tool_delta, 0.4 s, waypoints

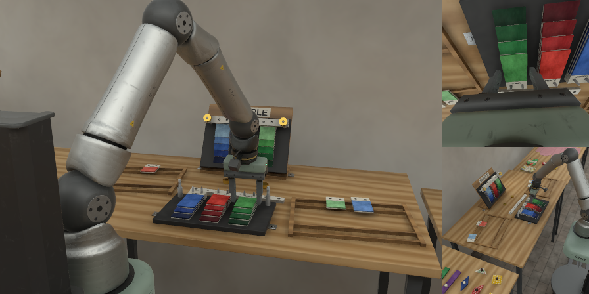R 66 487 1152, 4 99 13, -96 0 27, 61. Base. Camera 533, 0 28 96, 100 1 0

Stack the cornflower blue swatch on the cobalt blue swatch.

R499500490500500500505 B500500500
